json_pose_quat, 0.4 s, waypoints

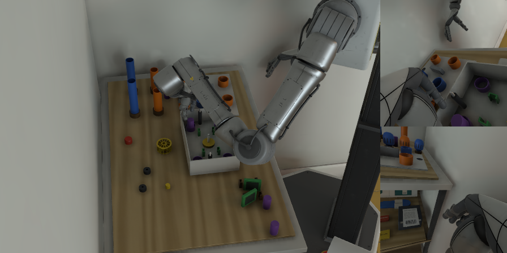R 274 -203 779, 5 33 -94, 99 -11 1, 104, tips 9 -10 133, 25 112 135, 7 113 135, -11 113 131. L 495 255 890, -3 2 -100, 3 100 1, 20, tips 14 -25 134, 16 -75 136, 7 -48 70, -11 -45 64. Base. Camera -49 1509 2079, 29 -68 -68, -92 -39 -1
{"right": {"position": [0.274, -0.203, 0.779], "rotation": [0.107, -0.735, -0.657, -0.129], "gripper": 0.104, "thumb": [0.009, -0.010, 0.133], "index": [0.025, 0.112, 0.135], "middle": [0.007, 0.113, 0.135], "ring": [-0.011, 0.113, 0.131]}, "left": {"position": [0.495, 0.255, 0.890], "rotation": [0.014, -0.013, -1.000, -0.007], "gripper": 0.020, "thumb": [0.014, -0.025, 0.134], "index": [0.016, -0.075, 0.136], "middle": [0.007, -0.048, 0.070], "ring": [-0.011, -0.045, 0.064]}, "base": [0.000, 0.000, 0.000]}

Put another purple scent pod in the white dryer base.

{"right": {"position": [0.274, -0.204, 0.779], "rotation": [0.108, -0.735, -0.657, -0.129]}, "left": {"position": [0.604, 0.157, 0.915], "rotation": [0.006, -0.212, -0.977, -0.002], "gripper": 0.018, "thumb": [0.014, -0.027, 0.134], "middle": [0.007, -0.047, 0.081], "ring": [-0.011, -0.044, 0.070]}}
